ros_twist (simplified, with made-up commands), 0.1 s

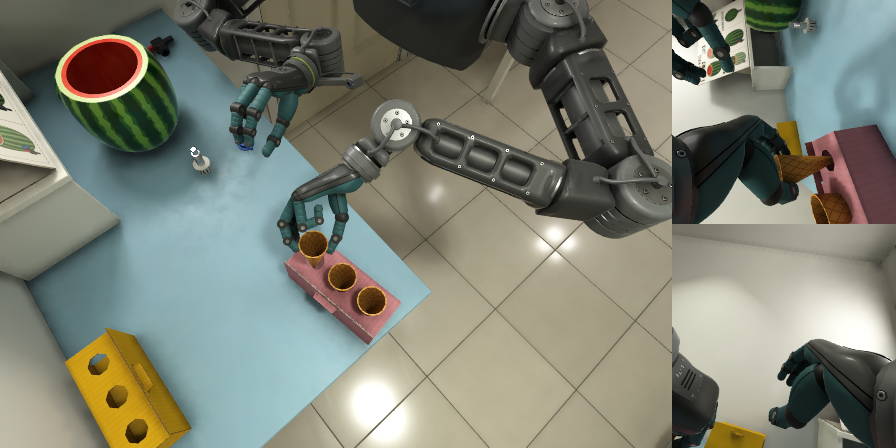R 519 15 249, 87 27 -41, 46 -17 87, 40, tips 15 19 125, 24 74 125, 6 74 125, -10 40 66. L 568 165 157, 69 43 -58, -54 84 -1, 38, tips 15 -20 124, 23 -72 125, 6 -74 125, -10 -43 56. Base. Camera 718 328 745, -31 -25 -92, -63 78 1

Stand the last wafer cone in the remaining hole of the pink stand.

right_twist: {linear: {x: 0.000, y: 0.000, z: 0.000}, angular: {x: 0.00, y: 0.00, z: 0.00}}
right_gripper: {position: 0.041}
right_thumb: {thumb_x: 0.000, thumb_y: 0.000, thumb_z: 0.000}
right_index: {index_x: 0.000, index_y: 0.000, index_z: 0.000}
right_middle: {middle_x: 0.000, middle_y: 0.000, middle_z: 0.000}
right_ring: {ring_x: 0.000, ring_y: 0.000, ring_z: 0.000}
left_twist: {linear: {x: 0.000, y: -0.003, z: -0.115}, angular: {x: 0.00, y: 0.00, z: 0.00}}
left_gripper: {position: 0.023}
left_thumb: {thumb_x: 0.000, thumb_y: 0.000, thumb_z: 0.000}
left_index: {index_x: 0.000, index_y: 0.000, index_z: 0.000}
left_middle: {middle_x: 0.000, middle_y: 0.000, middle_z: 0.000}
left_ring: {ring_x: 0.000, ring_y: 0.000, ring_z: 0.000}
cmd_vel: {linear: {x: 0.000, y: 0.000}, angular: {z: 0.00}}
